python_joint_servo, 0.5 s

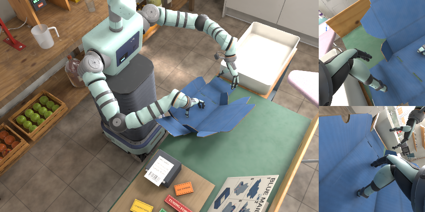R joints 66 38 -47 95 84 -74 4, 561 -30 14, 21 -3 -98, 29 95 3, 81, tips 13 -8 102, 17 81 106, 4 90 105. L joints 69 53 -39 84 100 -89 64, 617 184 79, -23 -30 -92, -97 14 20, 81, tips 13 10 103, 18 -89 104, 4 -89 106. Torso joints 189. Base. Camera 927 -723 1175, -38 43 -82, 81 59 -6
right.servo_j([1.146, 0.657, -0.812, 1.659, 1.473, -1.293, 0.065])
right.gripper.move(0.081)
right.move_thumb(0.013, -0.008, 0.102)
right.move_index(0.017, 0.081, 0.106)
right.move_middle(0.004, 0.090, 0.105)
left.servo_j([1.207, 0.921, -0.676, 1.461, 1.746, -1.545, 1.109])
left.gripper.move(0.081)
left.move_thumb(0.013, 0.010, 0.103)
left.move_index(0.018, -0.089, 0.104)
left.move_middle(0.004, -0.089, 0.106)
torso.move(0.189)
base.move(0.000, 0.000, 0.000)

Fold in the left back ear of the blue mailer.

right.servo_j([1.146, 0.645, -0.830, 1.639, 1.471, -1.303, 0.056])
right.gripper.move(0.066)
right.move_thumb(0.017, -0.007, 0.103)
right.move_index(0.023, 0.074, 0.107)
left.servo_j([1.237, 0.885, -0.729, 1.468, 1.610, -1.571, 0.896])
left.move_index(0.018, -0.088, 0.105)
left.move_middle(0.004, -0.089, 0.105)
torso.move(0.188)
